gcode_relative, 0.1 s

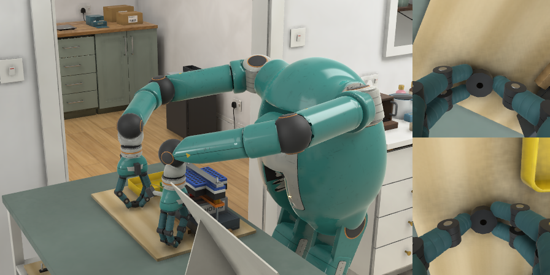R 534 -143 26, -1 0 -100, -100 3 1, 18, tips 0 -18 145, 12 17 146, -12 17 146. L 537 115 26, -1 -1 -100, -89 -46 1, 20, tips 0 19 145, 12 -17 146, -12 -18 146. Base. Camera 1219 1401 797, -49 -81 -32, -86 52 0

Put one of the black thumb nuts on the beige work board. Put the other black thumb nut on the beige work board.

T1 G91 G1 X0.0 Y0.0 Z0.0 A0.0 B0.0 C0.0 S22.6
T1 M100 (thumb) 0.0 -2.1 -0.2
T1 M100 (index) 0.0 2.4 -0.2
T1 M100 (middle) 0.0 2.1 -0.1
T2 G91 G1 X0.0 Y0.0 Z0.0 A0.0 B0.0 C0.0 S24.2
T2 M100 (thumb) 0.0 2.3 0.3
T2 M100 (index) 0.0 -2.2 0.1
T2 M100 (middle) 0.0 -2.2 0.0
